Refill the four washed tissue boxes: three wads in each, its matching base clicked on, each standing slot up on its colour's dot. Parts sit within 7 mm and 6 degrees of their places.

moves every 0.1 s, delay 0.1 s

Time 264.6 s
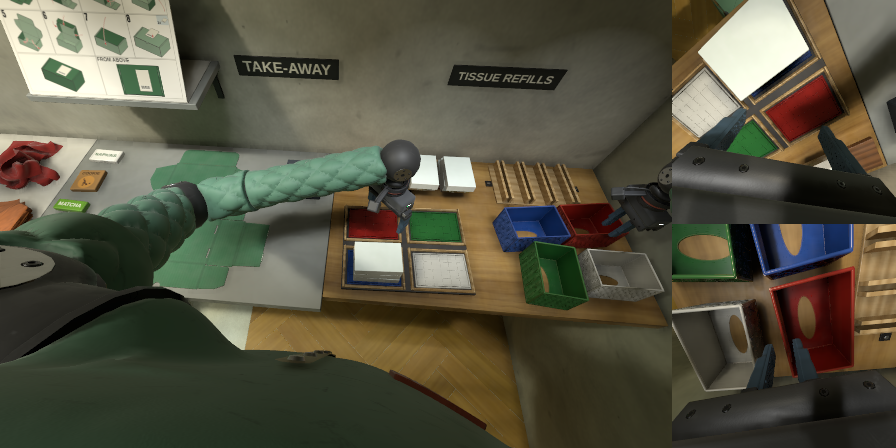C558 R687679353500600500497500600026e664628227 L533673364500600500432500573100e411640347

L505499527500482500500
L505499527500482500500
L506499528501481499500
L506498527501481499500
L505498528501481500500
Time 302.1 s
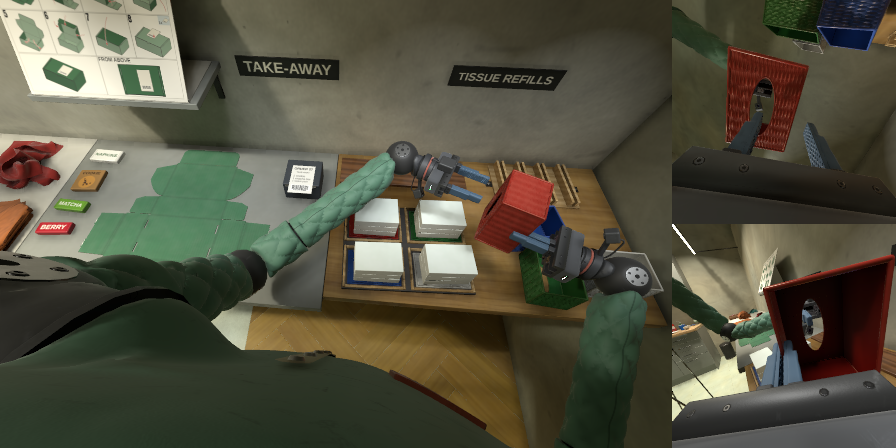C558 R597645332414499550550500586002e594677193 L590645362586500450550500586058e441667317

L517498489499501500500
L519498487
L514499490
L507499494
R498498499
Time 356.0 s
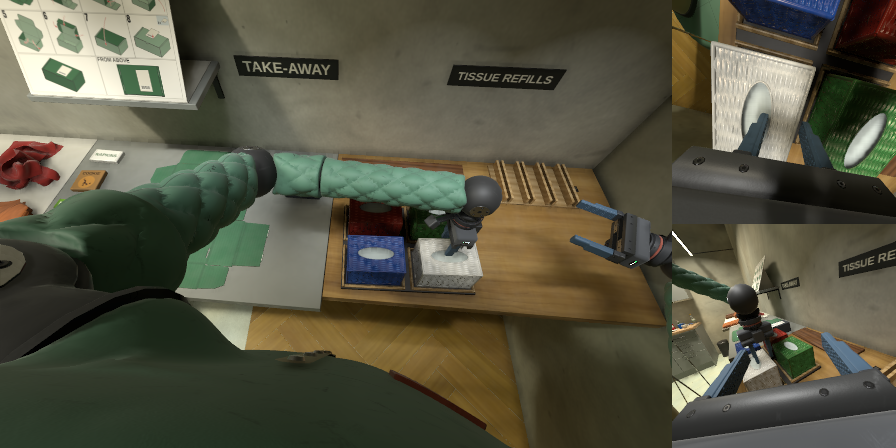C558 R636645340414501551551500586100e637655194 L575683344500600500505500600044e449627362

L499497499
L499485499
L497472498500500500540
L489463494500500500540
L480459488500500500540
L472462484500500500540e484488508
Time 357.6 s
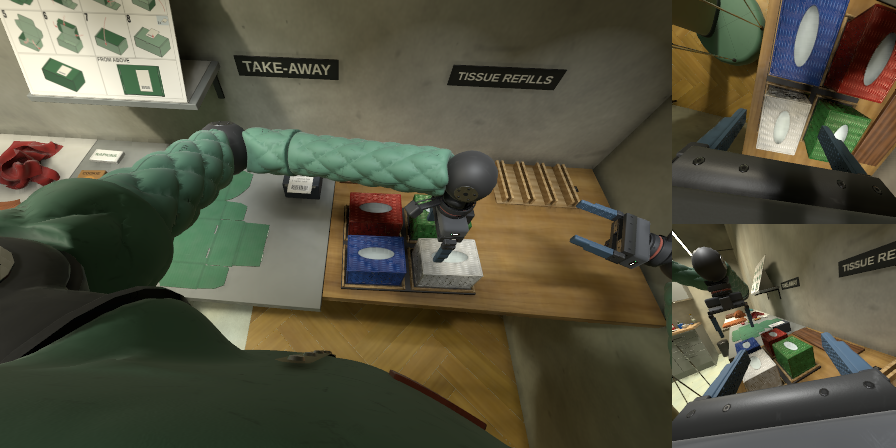C558 R636645340414501551551500586100e637655194 L556654333500600500505500600100e437616369

hold
hold
hold
hold
hold
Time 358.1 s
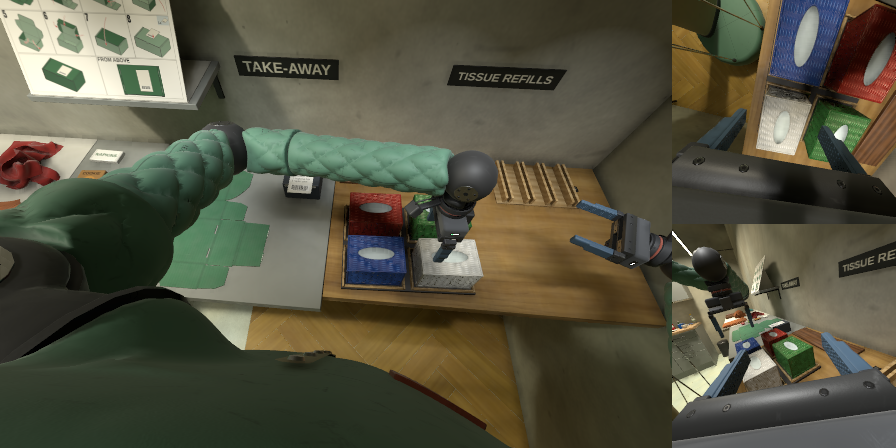C558 R636645340414501551551500586100e637655194 L556654333500600500505500600100e437616369

hold
hold
hold
hold
hold
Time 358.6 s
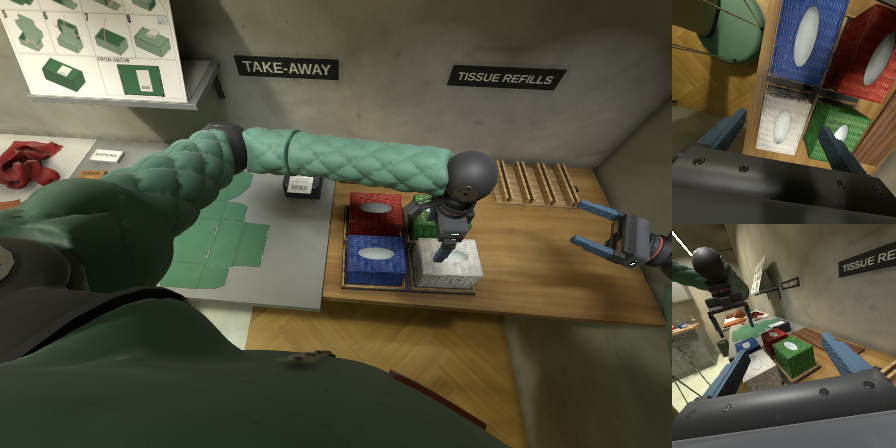C558 R636645340414501551551500586100e637655194 L556654333500600500505500600100e437616369

done
